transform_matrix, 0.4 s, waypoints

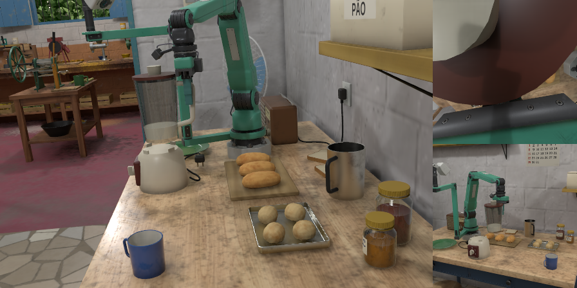R 336 -282 1066, 0 0 -100, -94 35 0, 14. Camera 1547 -530 1271, -93 24 -27, 27 96 -8
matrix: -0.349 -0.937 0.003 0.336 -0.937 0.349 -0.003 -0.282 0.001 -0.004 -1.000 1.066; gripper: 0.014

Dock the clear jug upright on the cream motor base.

matrix: -0.435 -0.900 0.005 0.256 -0.900 0.435 -0.006 -0.283 0.003 -0.007 -1.000 1.047; gripper: 0.000
